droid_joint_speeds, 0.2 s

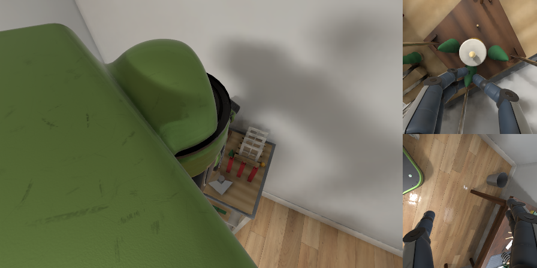R joints 21 -21 111 0 -105 0, 339 -316 111, 40 -15 -90, 85 -31 43, 126, tips 0 -75 146, 12 74 147, -12 74 147. L joints 47 24 57 -28 -56 -127, 433 656 97, 1 -8 -100, 0 100 -8, 6, tips 0 13 145, 12 -12 147, -12 -9 146. Torso joints 842. Base. Head 68 55. Camera 60 69 998, 22 54 -82, 93 -38 0

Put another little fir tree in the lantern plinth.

[0.00, 0.00, 0.00, 0.00, 0.00, 0.00, 0.00, 0.000, 0.000, 0.000, 0.000, 0.000, 0.000, 0.000, 0.000, 0.000, 0.00, 0.04, -0.17, -0.04, 0.11, 0.07, 1.00, 0.000, 0.000, 0.000, 0.000, 0.000, 0.000, 0.000, 0.000, 0.000, 0.000, 0.000, 0.000, 0.00, 0.00, 0.00]
